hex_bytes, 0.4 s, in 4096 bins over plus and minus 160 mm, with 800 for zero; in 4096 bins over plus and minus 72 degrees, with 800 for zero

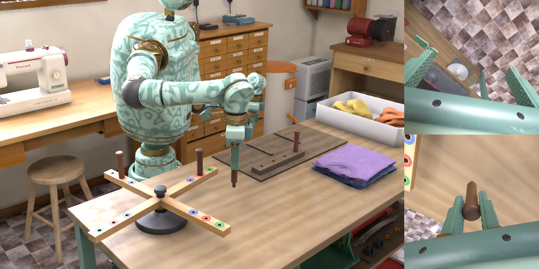R 87 569 1123, 0 100 0, 9 0 100, 22. L 244 817 2019, 0 100 0, 26 0 97, 110. Base. Camera 1552, 0 40 92, 100 0 0

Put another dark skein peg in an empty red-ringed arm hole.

A033B783C7F480180CFCC800800800800800800000800800800
